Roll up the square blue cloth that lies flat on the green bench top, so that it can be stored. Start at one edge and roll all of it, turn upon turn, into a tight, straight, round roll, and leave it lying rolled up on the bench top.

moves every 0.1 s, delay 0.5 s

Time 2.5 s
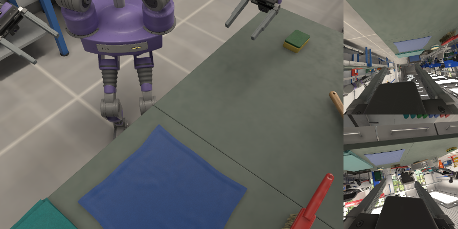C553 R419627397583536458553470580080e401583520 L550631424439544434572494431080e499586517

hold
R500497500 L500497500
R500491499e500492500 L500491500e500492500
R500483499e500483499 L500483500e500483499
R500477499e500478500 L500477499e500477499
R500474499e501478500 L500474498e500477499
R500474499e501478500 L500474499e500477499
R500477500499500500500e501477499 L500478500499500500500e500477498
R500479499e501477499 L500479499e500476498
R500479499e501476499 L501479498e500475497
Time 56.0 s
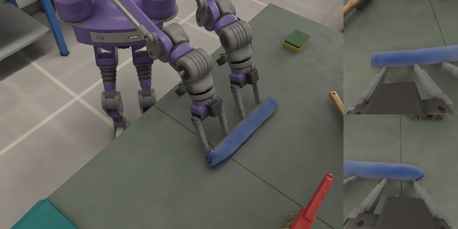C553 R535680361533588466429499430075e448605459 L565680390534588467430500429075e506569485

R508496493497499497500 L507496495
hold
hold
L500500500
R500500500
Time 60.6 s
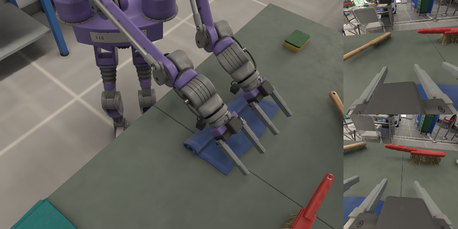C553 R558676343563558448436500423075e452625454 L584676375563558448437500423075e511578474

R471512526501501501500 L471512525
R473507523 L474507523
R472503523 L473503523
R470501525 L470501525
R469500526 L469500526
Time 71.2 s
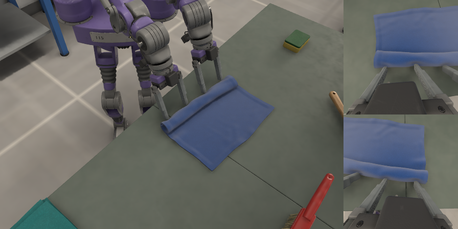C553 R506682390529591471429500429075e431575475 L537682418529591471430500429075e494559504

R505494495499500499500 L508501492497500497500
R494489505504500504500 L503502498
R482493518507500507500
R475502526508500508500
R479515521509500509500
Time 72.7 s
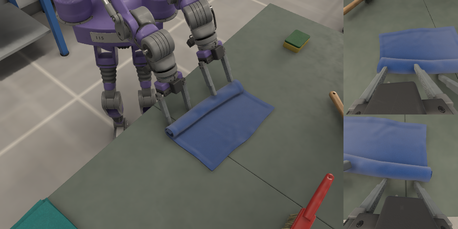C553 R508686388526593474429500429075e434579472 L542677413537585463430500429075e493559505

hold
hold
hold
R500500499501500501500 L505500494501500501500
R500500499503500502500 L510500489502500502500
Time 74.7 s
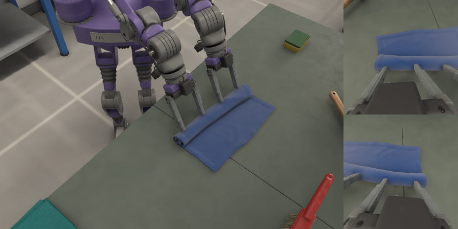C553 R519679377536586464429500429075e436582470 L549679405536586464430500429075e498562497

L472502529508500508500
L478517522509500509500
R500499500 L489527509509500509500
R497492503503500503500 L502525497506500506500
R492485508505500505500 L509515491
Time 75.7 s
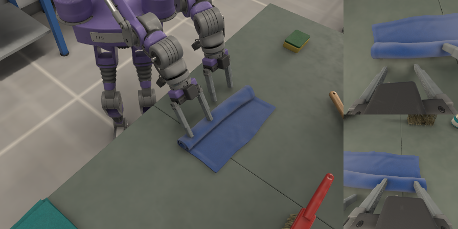C553 R523678372541581459429500429075e438584469 L545684409527592473430500429075e498563495

R506515493
R507507494
R503502498 L500500500
hold
hold
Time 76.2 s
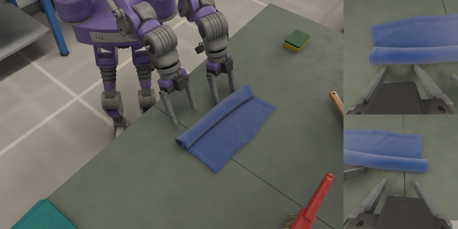C553 R511682385528592471429499429075e435580472 L546686408526593474430500429075e500564493

R508500492501500502500 L501500499501500501500
R515499485503500503500 L502499498502500502500
R515500485 L505500495502500502500
R510499489 L507500493
R509494491498500499500 L508495492499500499500
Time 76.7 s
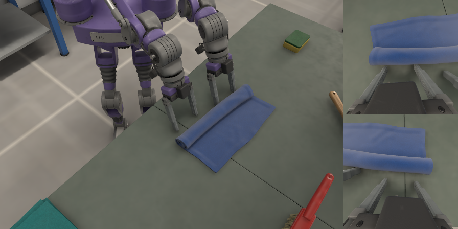C553 R513686383526593473429500429075e437583469 L547686408526593474430500429075e500564492

R509489490497500497500 L508490492498500498500
R510487489496500496500 L509489491497500497500
R511487488495500495500 L510490490496500496500
R514490487493500493500 L511490489495500495500
R515492485492500492500 L511491489494500494500
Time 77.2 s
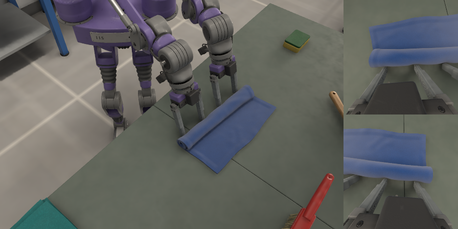C553 R519686377524594476429500429075e441590465 L549686406524594476430500429075e501565491

R516495484492500492500 L512494488494500494500
R516497484493500493500 L513496487494500494500
R515500485493500494500 L514498486494500494500
R513501487494500495500 L512499487494500494500
R504493495499500499500 L508500493
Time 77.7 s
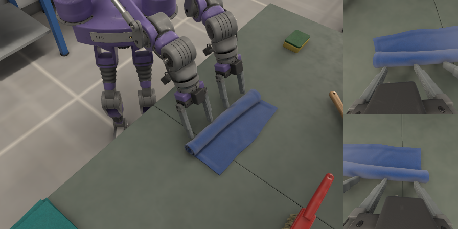C553 R525680371531590469429500429075e442591465 L554680401530591470430500429075e501565492

R494485506504500503500 L502501498
R479490521507500507500 L500501500
R470502530509500509500
R475519525510500509500
R487531513510500509500 L500499501
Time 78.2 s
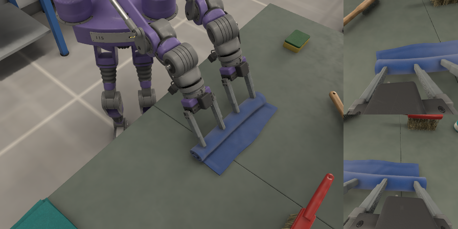C553 R533678363541581458429499429075e443594463 L560678394539583461430500429075e502566489

R501528499507500507500 L497492503502500502500
R509515491 L492486508504500504500
R507506494 L479490521506500506500
L470501531507500507500
L474518526508500508500
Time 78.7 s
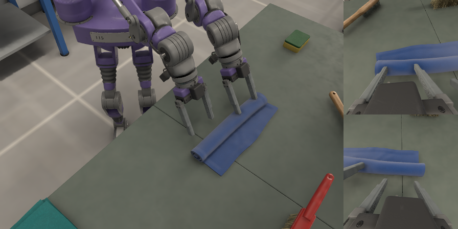C553 R523678373532589468430500429075e440588466 L561678394540582460430500429075e502566489

R500500499 L485531514508500508500
L499528500505500505500
L508516492
L507506493
hold
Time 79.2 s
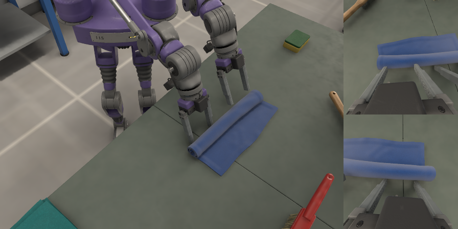C553 R525686371526593474430500429075e444596462 L553675402533588467430500429075e499562496

hold
hold
hold
R504499496501500501500 L505499494501500502500
R509498492502500502500 L511498489502500503500
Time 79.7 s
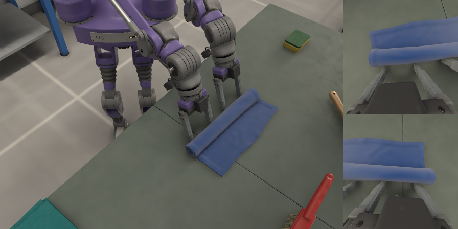C553 R525686371526593474430500429075e444596462 L552686403527593473430500429075e502566489

R511494489501500501500 L513494488501500501500
R510489489498500498500 L511489489499500498500
R510486490496500496500 L510486490496500496500
R511486489495500495500 L511486489495500494500
R514489486493500493500 L514489486493500493500
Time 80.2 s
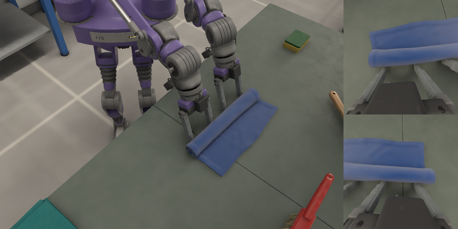C553 R525685371526593474430500429075e445598462 L552685402526593474430499429075e503567488

R516492484492500492500 L515492484492500493500
R517494483492500492500 L517495483492500493500
R517497483493500493500 L517497483493500493500
R516501484493500493500 L516500484494500493500
R514503486493500494500 L514503486494500493500
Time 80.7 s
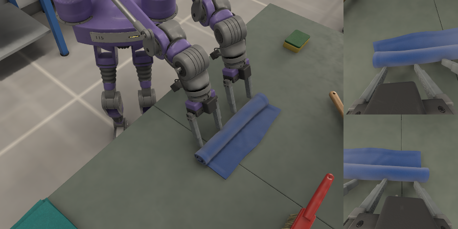C553 R531680365529591471430500429075e447602460 L559680396529591471430500429075e504567488

R513502487494501494500 L513503487494500494500
R512501488495500495500 L512501488494500495500
R507500492497500497500 L508500492
L503500497499500499500
hold
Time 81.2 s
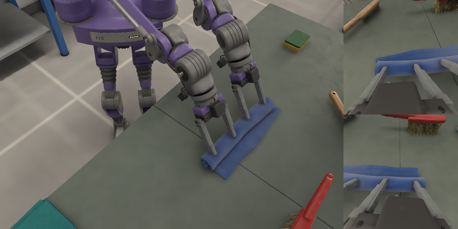C553 R540678356541582460430500429075e448606459 L567677387540582460430500429075e505569485

hold
R506500494498498498500 L506501494498498498500
R511501489496496496500 L512501488496496496500
R512503488496497495500 L513503486496497495500
R510504490496499496500 L511504489496499496500
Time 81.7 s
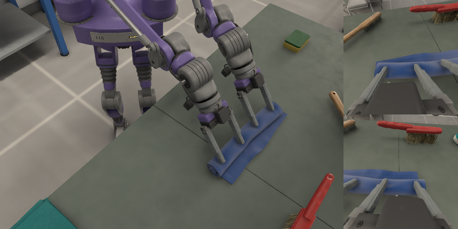C553 R545678351546576454429500429075e450610457 L572678382546576454430499429075e507572482

R508506493497500497500 L508506492497500497500
R505507496498500498500 L505507496
R496505503 L496505504
R487503512501500501500 L487502513501500501500
R478501521502501502500 L479501521502501502500
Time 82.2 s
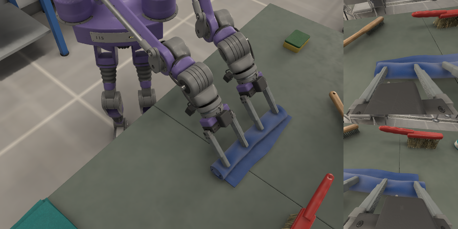C553 R548679348551572452432500427075e450615456 L576679378551572453432500426075e508574479

R473500527502501502500 L474502526
R472500528502501502500 L473501527502501502500
R474501526502501502500 L475501525502501502500
R480501520 L480501521
R485501515 L485501516
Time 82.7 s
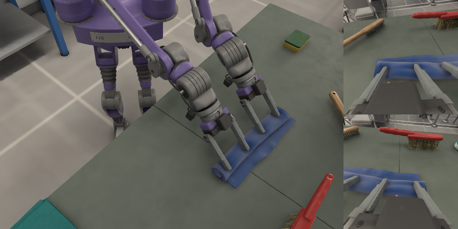C553 R548681348553569451432500427075e450613456 L576681379553569451432500426075e509575478

R492501508501500501500 L491501509501500501500
hold
hold
hold
R504498496498500498500 L504498497499500498500
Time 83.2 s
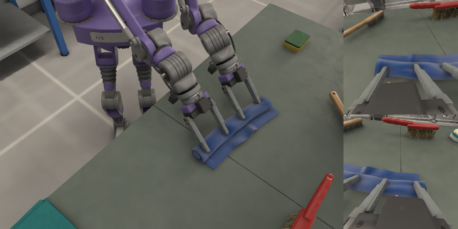C553 R534681362550571451430500428075e443594463 L563681391551571451431499428075e503569485

R508496491496500496500 L508496492496499496500
R512496488495500495500 L510496489495498494500
R513498487494500494500 L510498489494498494500
R513500488493500493500 L510499489494498493500
R511502489494500493500 L510501490494499493500
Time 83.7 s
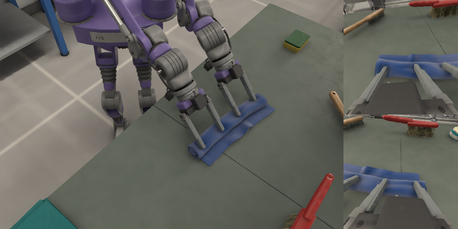C553 R532681364550572452430500428075e441592464 L561681394550572451431499428075e502568486

R507502493496500496500 L506501494
hold
hold
hold
R495502505502500502500 L495503506502498502500
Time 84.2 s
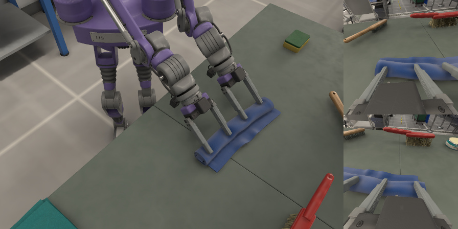C553 R538679358556562445430500428075e443595462 L566679389558561447433499426075e504571482

R489503511504500504500 L488504512504498504500
R482503518506500506500 L481503519505499506500
R478502523507500506500 L476502525506499507500
R476501524506500506500 L475501526506500506500
R477501523505500506500 L476500524505500505500
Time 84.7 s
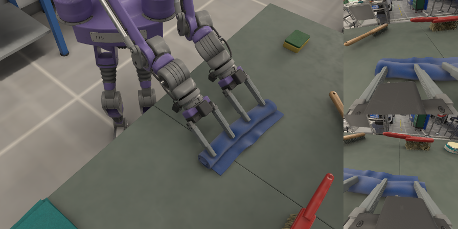C553 R539680357559557443430500428075e444597461 L567679387560558445433499426075e504572480

R481501519505500505500 L480501520504500505500
R485499515505500504500 L485501515504500504500
R489488511506501506500 L492501508
R489478511508502508500 L497500502501500501500
R480484521510501510500
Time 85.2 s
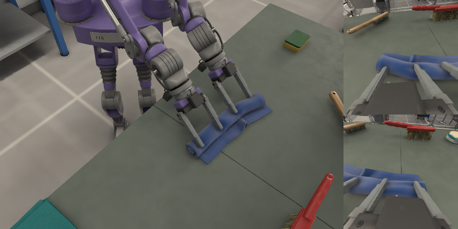C553 R530681366553568449430500428075e440589465 L557680397555568452435500424075e500567487

R470499530512500512500
R473519527513500513500
R483531517513500513500 L500498501501501500500
R497528503508500508500 L497488503504504504500
R507516493503500503500 L492479508507507508500
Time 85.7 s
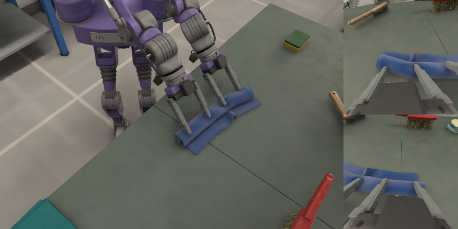C553 R522676374544578456429500429075e435581471 L550680404552573455435499424075e497564492

R507506494 L480485521509505510500
L470500531511502511500
L472519527513500512500
L482531517513500513500
L497527502508500509500
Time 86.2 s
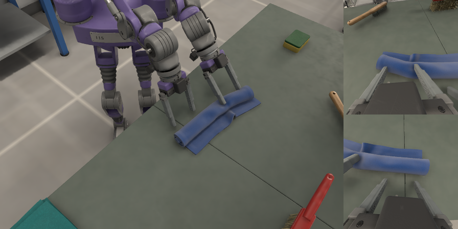C553 R511684384527592473429500429075e435581471 L550678404549575456433500426075e496562496

L508516493
L507507494
hold
hold
hold
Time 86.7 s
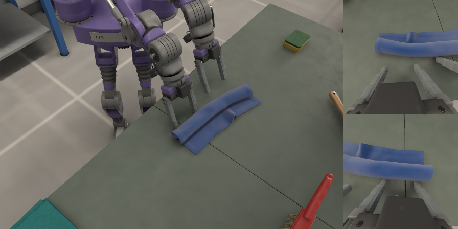C553 R513685383526593473429500429075e437583469 L538681416529591471430500429075e494560503

R501500498501501501500 L506499494501501501500
R503499496502501501500 L512498488502501501500
R508499492502500502500 L514499486502500501500
R511499489 L513499487502500502500
R512499488 L512499488501500501500
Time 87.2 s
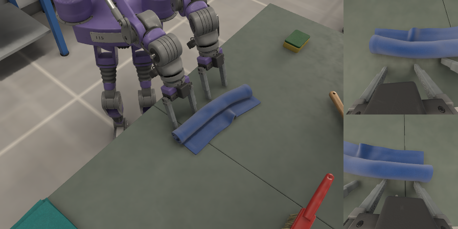C553 R513686383526593473429500429075e437583469 L540686414526593473430499429075e497562497

R511499489 L511499489500499500500
R507499493500499500500 L506499493
hold
R500500500500500500500 L500500500
R500500500
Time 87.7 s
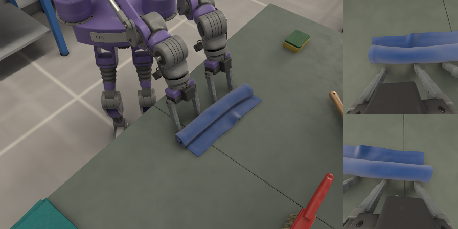C553 R516685380524594475429500430075e439587467 L545685409524594476429500429075e499564493

hold
R500499499 L501499499
R503495496499500499500 L504495496499500499500
R507490492497500497500 L507490493497500497500
R511488490496500496500 L510488491496500496500
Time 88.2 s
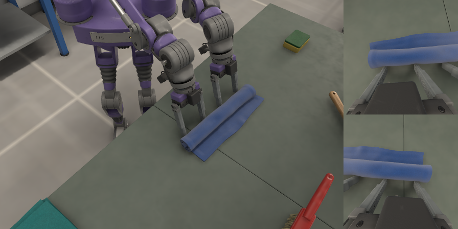C553 R519685377524594476429500429075e441590465 L548685406524594476430500429075e501565491

R513487488495500495500 L511487489495500495500
R515489486494499493500 L514489486494499494500
R515491484492499492500 L515491484492499492500
R516494483492499492500 L515494484492499492500
R515496485493499493500 L514496486493499493500
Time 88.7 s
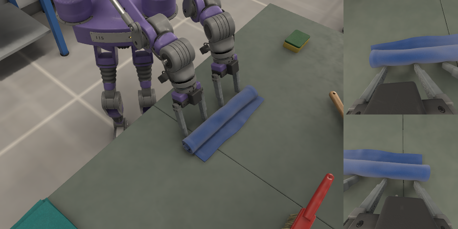C553 R521683375526593474429500429075e441590465 L550682404526593474430500429075e501564492

R509498490 L509499491
hold
hold
hold
R507500494498500498500 L507500494498500498500
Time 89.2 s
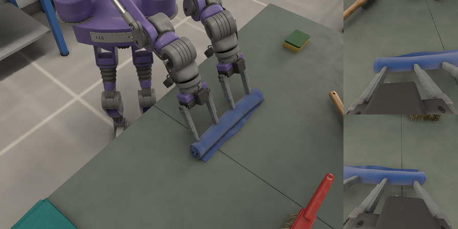C553 R529677368537586464430500428075e442591464 L557677397537586464431500428075e501565492

R512500488 L512500488497500497500
R507496493500500500500 L509501491
R497491503503500503500 L504501496
R485493516506500507500 L500500500
R478502522509500509500
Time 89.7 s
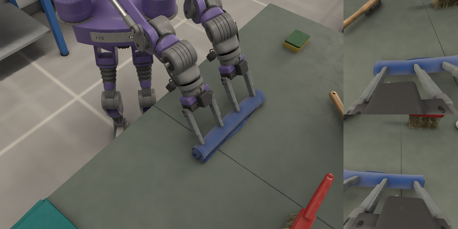C553 R531677365540583461431500428075e442593464 L559677395540583462431500427075e501565491

R482516518509500509500
R489526510508500509500
R500525500506499506500
R507518493504500503500 L500499500
R506510493 L497494503502501502500
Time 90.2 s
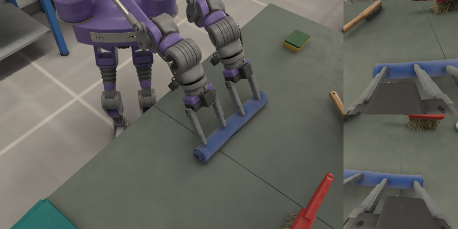C553 R531674365537586464431500428075e443594463 L563677392542581459431499427075e503567488

L493490508504501504500
L484494518507501507500
L476502524509500509500
L479515520509500509500
R501500500 L488526511508500508500
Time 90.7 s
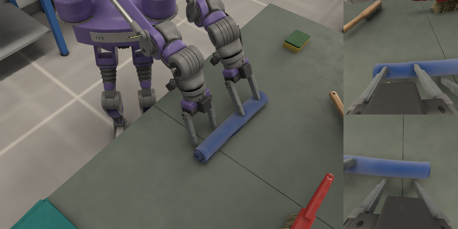C553 R527684369526593475431500428075e446600460 L563677392542581459431499427075e503567489

L500526500506500506500
L508518493
L507509494501500502500
L502503498
hold
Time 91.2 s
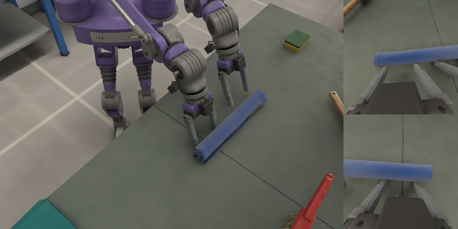C553 R528685368526593475431500428075e446602460 L554677400531590470430500428075e500564493

hold
hold
R501499498500498500500 L502498498500498499500
R503496497500497500500 L503496496500496499500
R505493495499498500500 L505493494
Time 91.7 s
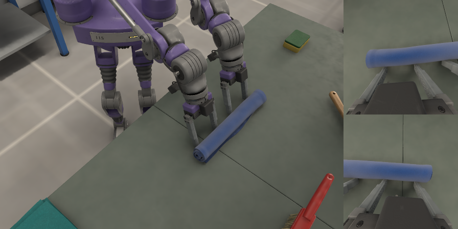C553 R528685368526593475431500428075e447602460 L556685399525593475431499428075e504568486

R507490493498499499500 L507490493499499499500
R509488491497500497500 L510488491497499497500
R511488489496500495500 L512488489495500495500
R514489486494500493500 L514489486494500493500
R515491484492500492500 L515491484493500492500
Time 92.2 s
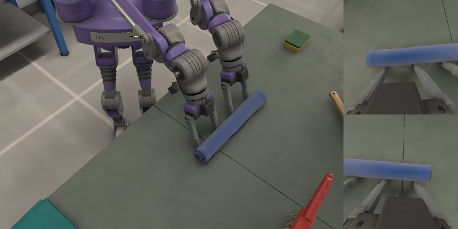C553 R529684367526593476433500426075e447603459 L556684398527593476433500426075e504568486

R516494483492500492500 L516494483493500492500
R515496485494500493500 L515497485493500493500
R510498490497500495500 L510499490
R504500496498500498500
hold
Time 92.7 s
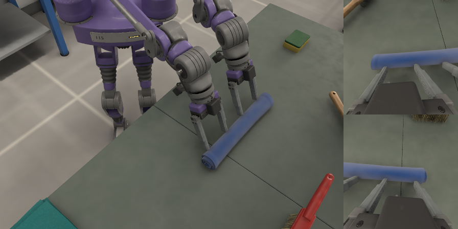C553 R535678361534589469433500426075e448605459 L563678392534589469433500425075e504568487

hold
hold
R498499502 L498499502
R496499504 L496499504
R494499506 L494499506
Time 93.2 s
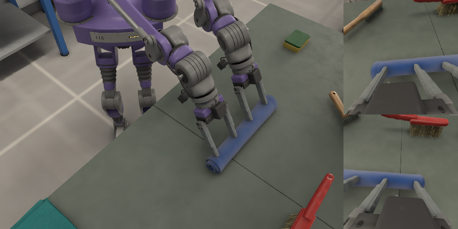C553 R540677356541583462433500426075e448608458 L568677387541583463433499425075e505569485

R493499507 L493499507
R492499508501500501500 L492499508
R490501509502500502500 L491500509501500501500
R489502510502500502500 L490501511502500502500
R490502511 L490502511
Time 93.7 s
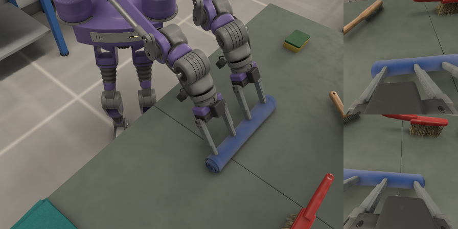C553 R539677357541583462433500426075e448605459 L567677388541583463433499425075e505569485

R494501507501500501500 L493502507501500501500
R498500503
hold
hold
R493489507499500499500 L493489508499500499500
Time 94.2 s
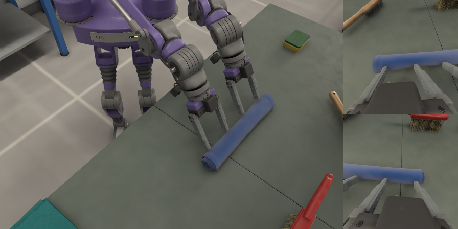C553 R534677362540584464433500426075e445599461 L562677393540585464433500425075e503567489

R484477515 L485476516
R478464522499501498500 L479464521498501498500
R477459524499501498500 L478459522498502498500
R477457523498502498500 L479457521498502498500
R479459521498502499500 L482459519499502498500
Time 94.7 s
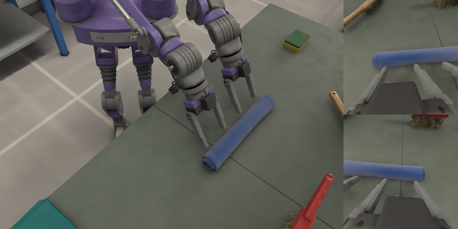C553 R533677363539585464433500426075e444597462 L561677394539585465433500425075e502566489

R484467517499502499500 L486467514499502499500
R489476512500502500500 L491477508499502500500
R495488505 L496488503
hold
hold
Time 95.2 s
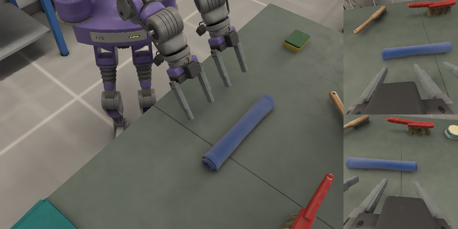C553 R521657375541582461431500428075e433578473 L550656405541582461431500427075e492558510

hold
hold
hold
hold
hold
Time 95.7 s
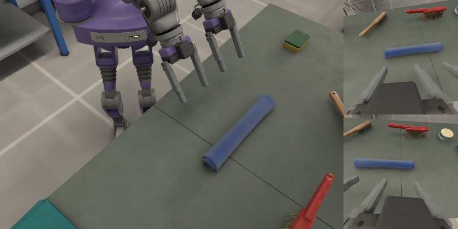C553 R517648379540582460430500429075e427570481 L546648408540582459430499429075e487556521

hold
hold
hold
hold
hold
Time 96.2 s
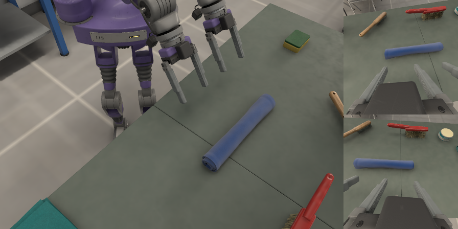C553 R517648379540582460430500429075e427570481 L546648408541582459430499429075e487556521

hold
hold
hold
hold
